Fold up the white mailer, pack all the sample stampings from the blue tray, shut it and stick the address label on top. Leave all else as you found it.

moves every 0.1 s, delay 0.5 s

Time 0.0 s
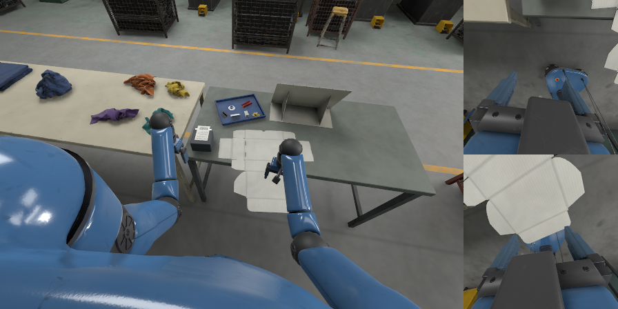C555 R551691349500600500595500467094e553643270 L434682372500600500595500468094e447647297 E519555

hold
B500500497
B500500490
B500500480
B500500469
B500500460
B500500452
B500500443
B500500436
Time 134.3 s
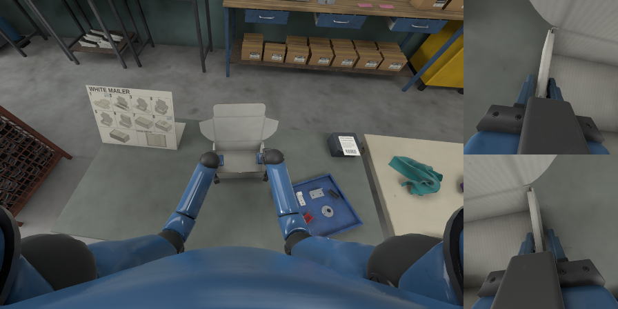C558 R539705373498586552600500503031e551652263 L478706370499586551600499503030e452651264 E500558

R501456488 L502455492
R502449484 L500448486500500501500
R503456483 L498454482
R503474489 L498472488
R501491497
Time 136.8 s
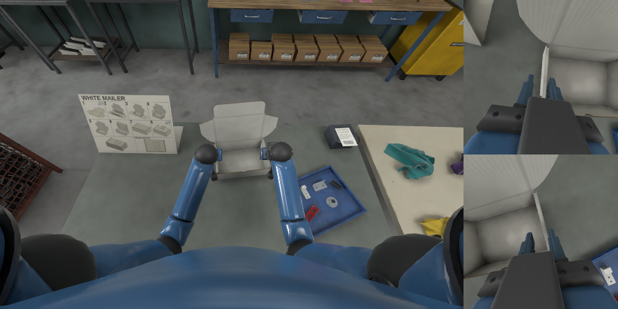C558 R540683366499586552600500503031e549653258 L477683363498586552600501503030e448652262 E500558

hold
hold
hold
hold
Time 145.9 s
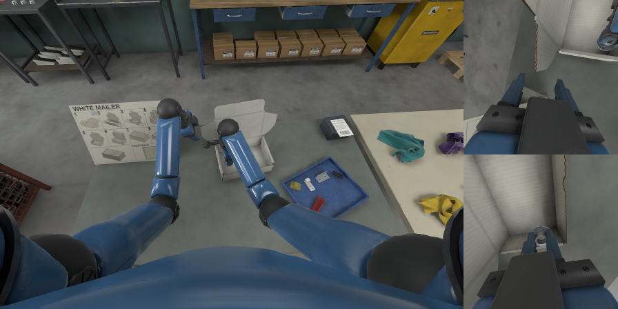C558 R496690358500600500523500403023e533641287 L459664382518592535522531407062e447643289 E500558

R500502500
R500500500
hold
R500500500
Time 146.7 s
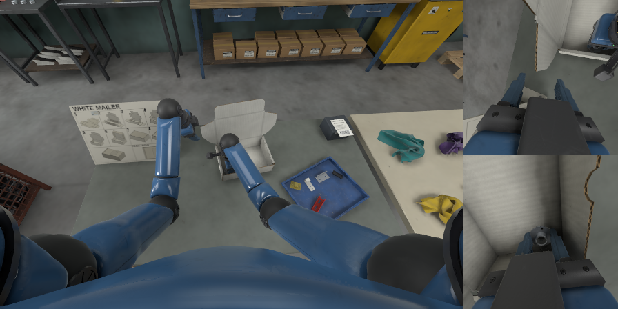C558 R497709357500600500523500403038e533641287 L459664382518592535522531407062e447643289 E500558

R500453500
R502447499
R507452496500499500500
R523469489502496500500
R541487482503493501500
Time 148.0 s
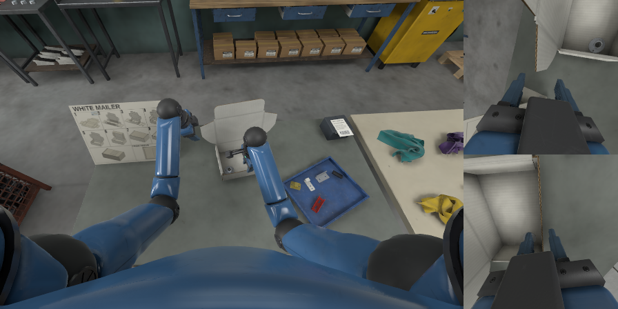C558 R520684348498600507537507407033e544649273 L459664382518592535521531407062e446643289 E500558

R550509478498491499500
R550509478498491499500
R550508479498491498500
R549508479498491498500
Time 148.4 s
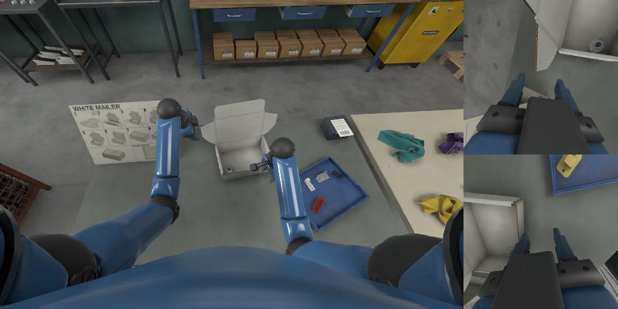C558 R542686338498600507549507413050e552652260 L459664382518592535522531407062e447643289 E500558

R549508478498491499500
R550509477498491499500
R550509478498491498500
R547508480498492498500
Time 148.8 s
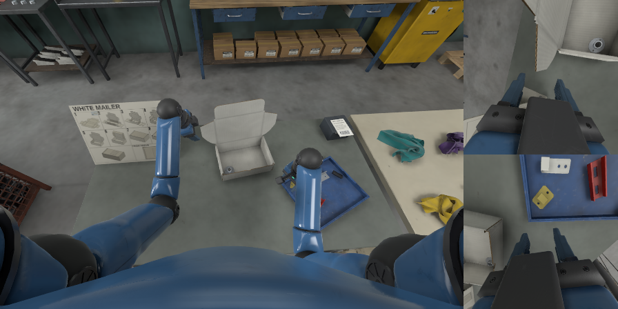C558 R564690329498600504561505421050e554653251 L459664382518592535521531407062e447643289 E500558

R529504488498495499500
R510501495499498499500
hold
hold
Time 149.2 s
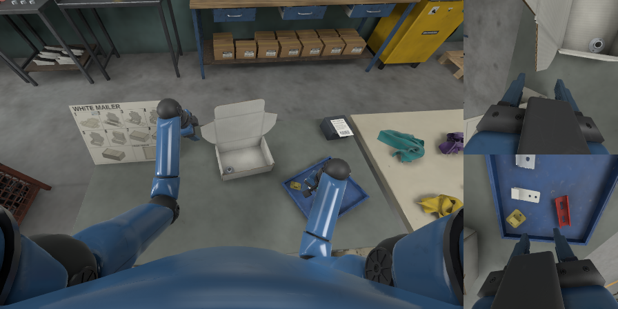C558 R585693320499600502571502430050e554653248 L459664382518592535521531407062e447643289 E500558

R503519498500499500500
R505536497500498500500
R504532497
R502519499500500500460
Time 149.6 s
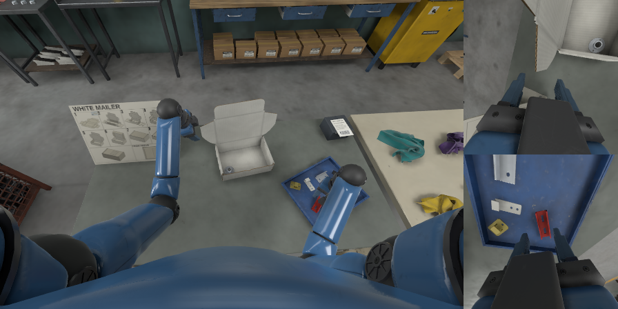C558 R595695315500600500576500435050e555653249 L459664382518592535521531407062e446643289 E500558

R500510500500500500460
R499504500500500500460
hold
R500500499500500500460
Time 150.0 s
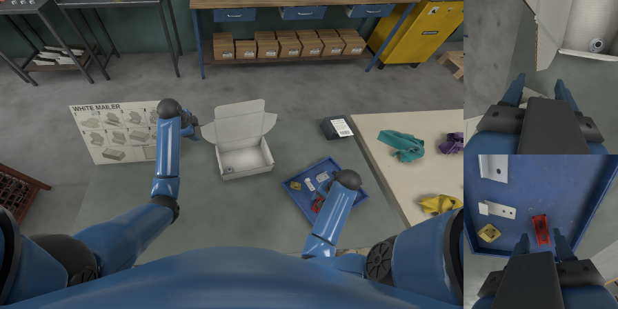C558 R597704315500600500577500436050e555653248 L459664382518592535522531407062e447643289 E500558

R500500500500500500468
hold
R500500500
hold
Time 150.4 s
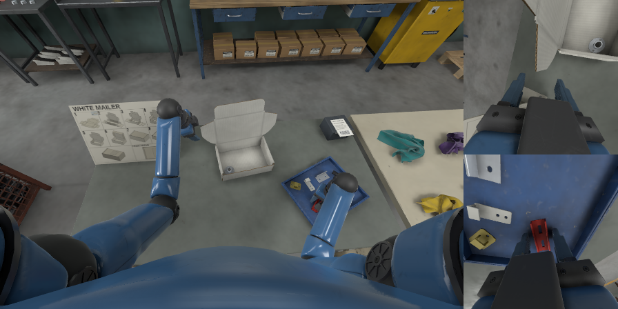C558 R597708315499600500577500436040e554653247 L459664382518592535521531407062e447643289 E500558

hold
R498482501
R493466504501498499500
R478469514502494499500
R463479523502491500500
R456483528503489500500
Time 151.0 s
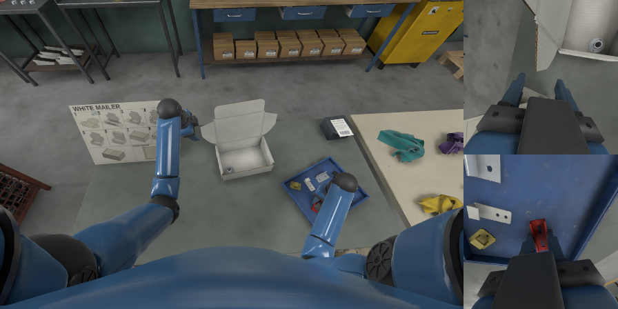C558 R597708315499600500577500436028e554653247 L459664382518592535521531407062e447643289 E500558

R455483529504489500500
R455484528503489500500
R455484527503489500500
R455483528503489501500
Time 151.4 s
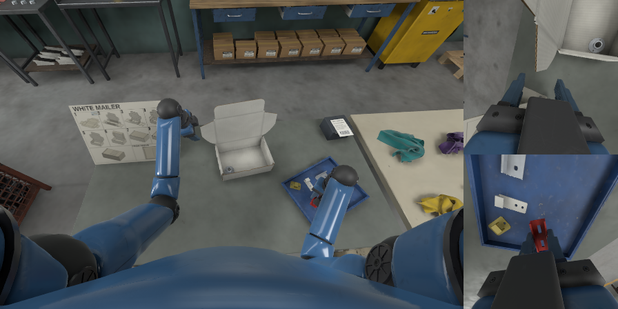C558 R590697319501600501580500441028e554653248 L459664382518592535521531407062e447643289 E500558

R455484528503489501500
R454488529501487500500
R454492529499486500500
R454495529497486500500
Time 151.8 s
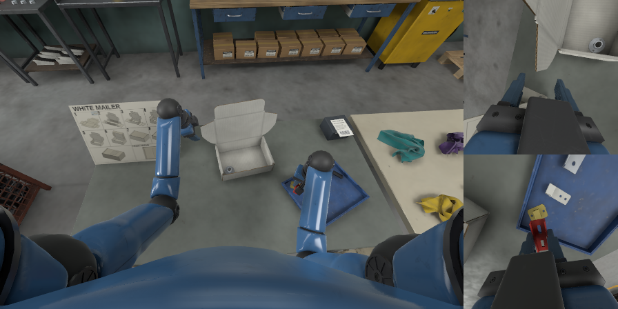C558 R570690331501600506589501455028e555653251 L459664382518592535522531407062e447643289 E500558

R454497528495486500500
R454498528495486500500
R455499528496486500500
R457501527498487500500
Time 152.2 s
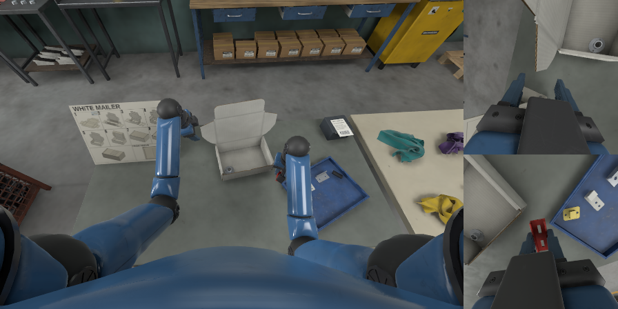C558 R553685342500600509595502470028e553652261 L459664382518592535521531407062e447643289 E500558

R460503525500488500500
R461504524500489501500
R461505525500489501500
R460505525501489500500
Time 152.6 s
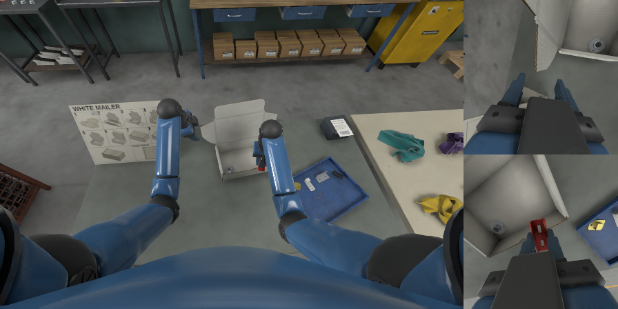C558 R530684356500600501600500493028e547648277 L459664382518592535522531407062e447643288 E500558

R463504523501490500500
R477502514501494501500
hold
hold
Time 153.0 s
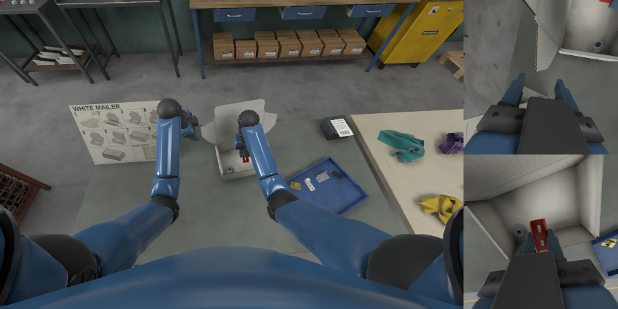C558 R513685367500600499599500511028e539640291 L459664382518592535522531407062e447643289 E500558

R502499500500500500500
hold
hold
R499521500
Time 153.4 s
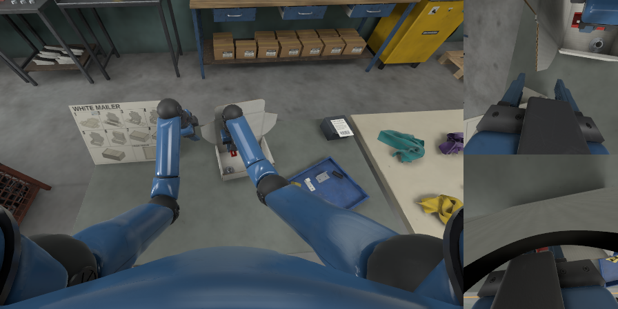C558 R500687374500600500597500523028e531631300 L459664382518592535522531407062e447643288 E500558

R498542500
R498545499
R499536500
R500525500
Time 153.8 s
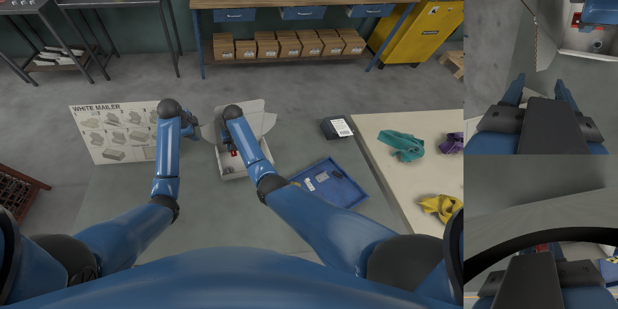C558 R500687375500600500597500523028e530631301 L459664382518592535521531407062e446643289 E500558

R500514499501500500514
R500506500501500500510
hold
R500500500
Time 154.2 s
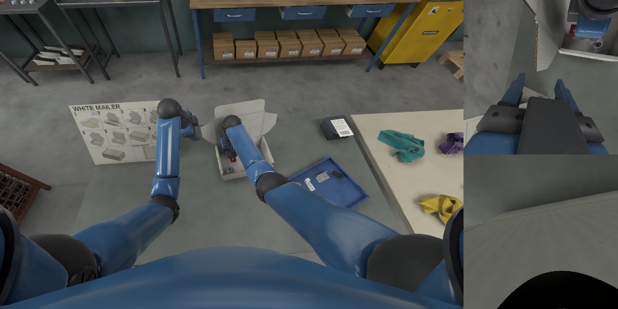C558 R500703374500600499597500523028e530630302 L459664382518592535522531407062e447643288 E500558

hold
hold
hold
hold
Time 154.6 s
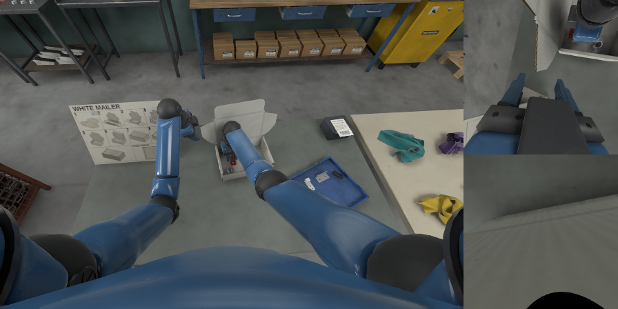C558 R500709374500600500597500523034e529629303 L459664382518592535521531407062e447643289 E500558

hold
R500476500
R501454500
R502447499
R507452496499499500500
R524468491499498500500
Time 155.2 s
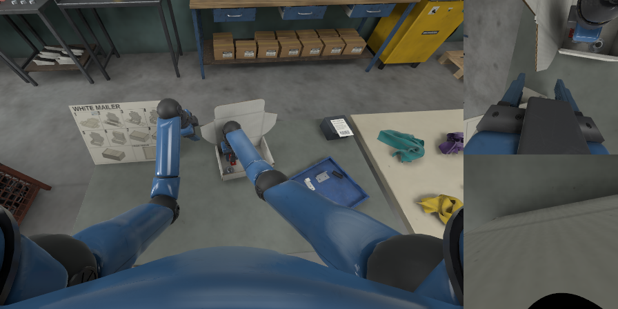C558 R500709375500600500597500523038e529629303 L459664382518592535522531407062e447643289 E500558

R542487485499498500500
R551495482499497500500
R553496481500497500500
R553497481500497499500
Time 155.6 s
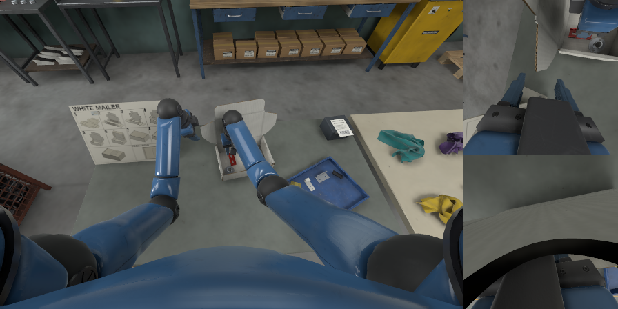C558 R500691374500600501597500523038e531632300 L459664382518592535521531407062e447643289 E500558

R552499481500497499500
R552501481500497499500
R552503481501497499503
R552504481501497499500
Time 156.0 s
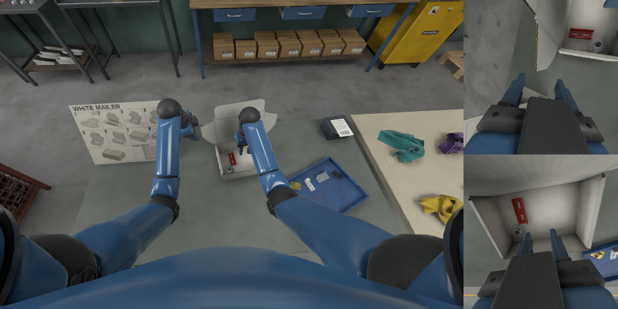C558 R518684368499600500596501527038e539639293 L459664382518592535521531407062e447643288 E500558

R551504481501497500500
R548505483501497500500
R544507484500497499496
R540510485499498499500
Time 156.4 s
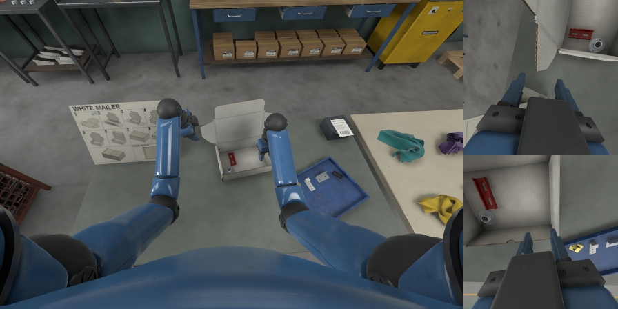C558 R541684360500600501595500531038e548645284 L459664382518592535522531407062e447643289 E500558

R537512487499498499500
R535512488499498499506
R535512487498498500500
R535512487498498500500
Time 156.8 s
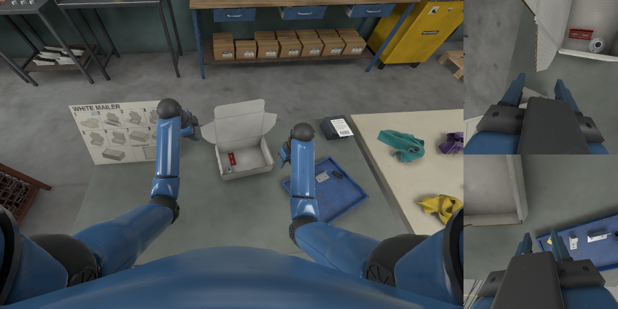C558 R560686353499600503594500535041e555649275 L459664382518592535521531407062e447643289 E500558

R533511488499498499500
R520507493
R506502498
R500499500
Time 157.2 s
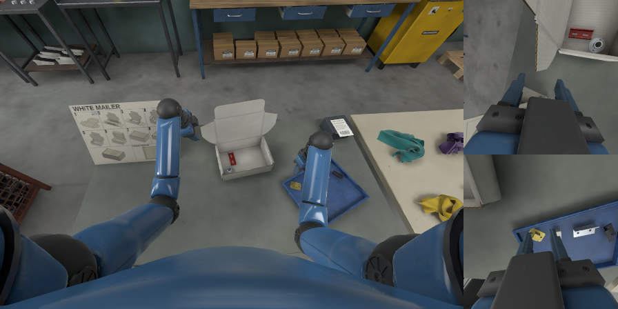C558 R579691347500600502592500539037e559650270 L459664382518592535522531407062e447643289 E500558

R499499500500500500500
hold
hold
hold
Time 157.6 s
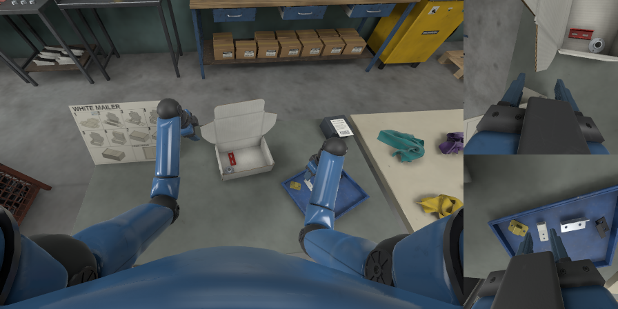C558 R590695343500600500591500541037e562650269 L459664382518592535521531407062e446643289 E500558

R503519499500499500505
R505536498
R503532498
R501519499500500500460
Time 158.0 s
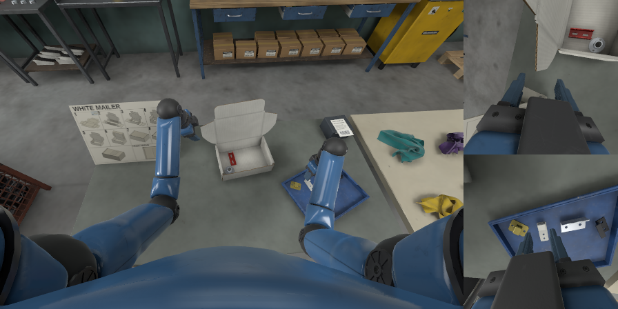C558 R590695343500600500591500541037e562650269 L459664382518592535522531407062e447643289 E500558

R500509499
R500504499
hold
hold
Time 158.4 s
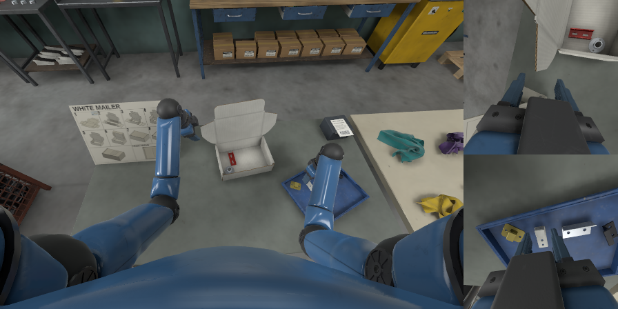C558 R591705342500600500591500542042e562650268 L459664382518592535522531407062e447643289 E500558

R500500500
hold
hold
hold
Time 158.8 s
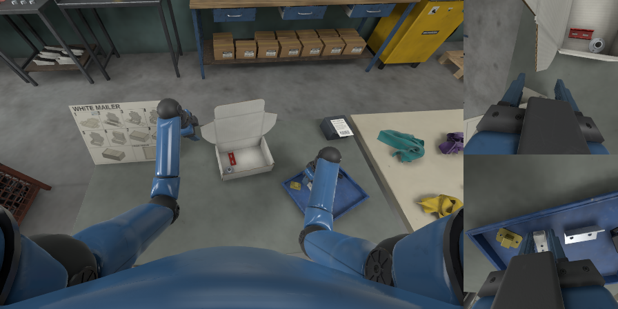C558 R591709342500600500591500542025e562650268 L459664382518592535521531407062e447643289 E500558

R497482501
R492464503
R478463510501501500500
R464469516502503500500
R457472519501503500500
R456474519501503500500
R456478520501503500500
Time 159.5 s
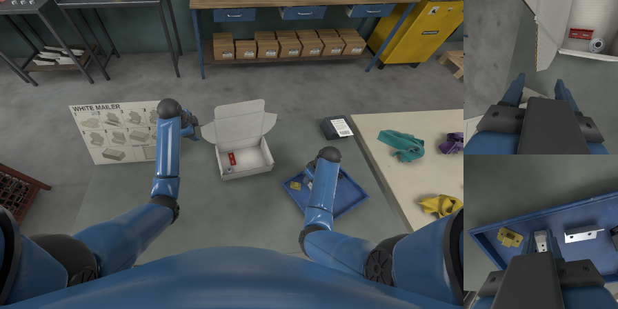C558 R591706342500600500591500542024e562650268 L459664382518592535521531407062e447643289 E500558

R455483520501503501500
R453489522500503501500
R451495522498504501500
R450498522498504501500
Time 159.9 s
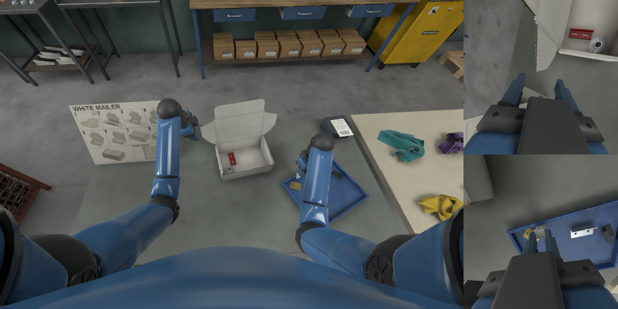C558 R577692348500600502592499539020e559650271 L459664382518592535521531407062e447643289 E500558

R451499521499504501500
R453501520499503501500
R456504519500503501500
R458505518501503501500
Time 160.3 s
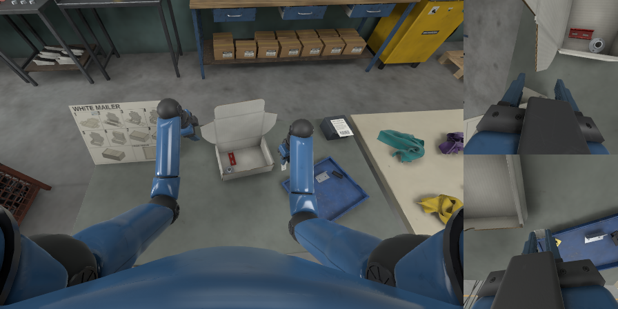C558 R557684357501600503594499534020e554647279 L459664382518592535521531407062e447643289 E500558

R458506518501503501500
R457506518500503501500
R461506517500503501500
R477503511
